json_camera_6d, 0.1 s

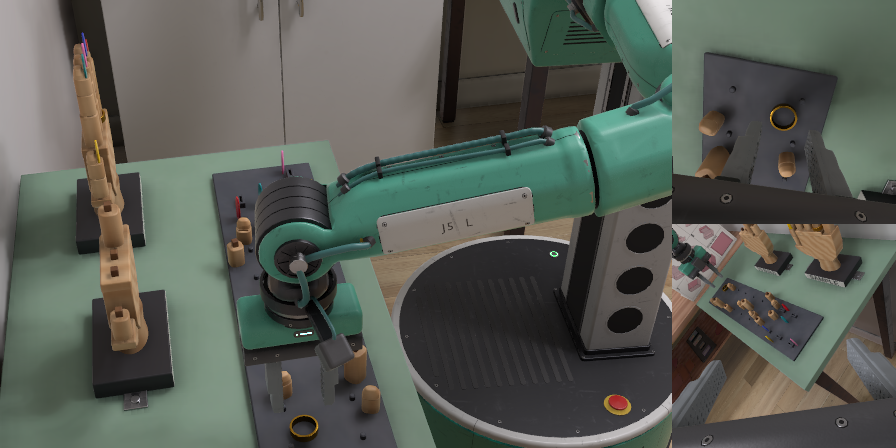R -63 -395 1351, -23 93 -28, -80 -2 61, 110. L -33 169 966, 0 79 61, -98 12 -15, 40. Base. Camera 787, 0 -79 -62
{"right": {"position": [-0.063, -0.395, 1.351], "rotation": [-0.559, -0.369, -0.743, -0.796, -0.015, 0.606], "gripper": 0.110}, "left": {"position": [-0.033, 0.169, 0.966], "rotation": [0.196, 0.602, -0.774, -0.981, 0.124, -0.152], "gripper": 0.040}, "base": [0.000, 0.000, 0.000]}

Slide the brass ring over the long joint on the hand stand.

{"right": {"position": [-0.063, -0.395, 1.351], "rotation": [-0.559, -0.369, -0.743, -0.795, -0.015, 0.606], "gripper": 0.110}, "left": {"position": [-0.033, 0.173, 0.970], "rotation": [0.196, 0.602, -0.774, -0.981, 0.126, -0.151], "gripper": 0.040}, "base": [0.000, 0.000, 0.000]}
